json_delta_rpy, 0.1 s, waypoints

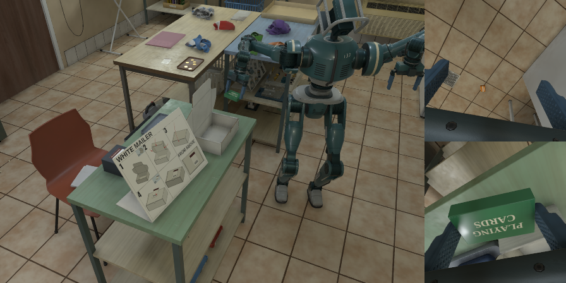R 179 -514 983, 26 -20 -94, 62 79 0, 89. L 343 281 1144, 0 0 -100, 0 100 0, 110. Base. Camera 1898 -521 1964, -79 -5 -61, -7 100 0

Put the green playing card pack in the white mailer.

{"right": {"position": {"x": -0.3, "y": -1.3, "z": -0.3}, "rotation": {"roll": 0.0, "pitch": -0.1, "yaw": 0.2}, "grip": 0.75}, "left": {"position": {"x": 0.1, "y": -1.1, "z": -0.2}, "rotation": {"roll": 0.1, "pitch": 0.0, "yaw": 0.0}}, "base": {"forward": 4.5, "left": 15.9, "turn_left": 0.0}}
